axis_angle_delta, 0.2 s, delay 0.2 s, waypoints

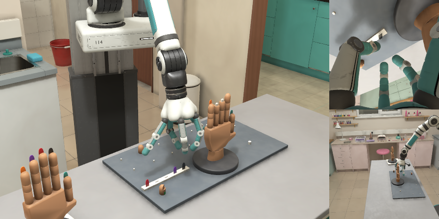R 656 102 99, 23 9 -97, 91 34 25, 34, tips 0 -25 147, 112 -37 129, 14 20 147, -15 20 146, -112 -37 130. Base. Camera 1578 -270 685, -86 29 -43, 32 95 1

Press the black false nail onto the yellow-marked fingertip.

position: 0.0 0.0 -0.4; gripper: 3.2; thumb: 0.0 0.2 0.0; index: -0.1 0.1 0.0; middle: -0.1 -0.2 0.0; ring: 0.1 -0.1 0.0; little: -0.1 0.0 -0.1
base: 0.0 0.0 0.0
